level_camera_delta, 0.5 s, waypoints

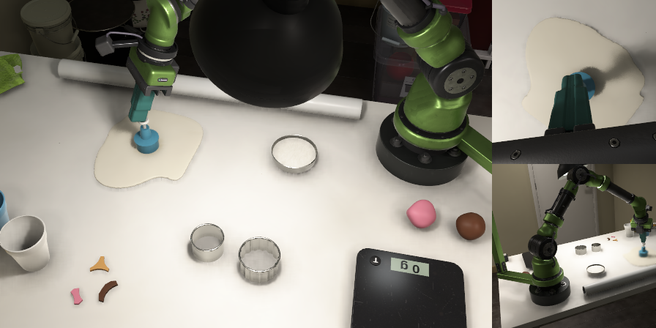R -196 705 763, -33 93 -18, -47 0 88, 0. Camera 799, 0 74 67, 100 0 0

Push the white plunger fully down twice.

R504479503501500498540
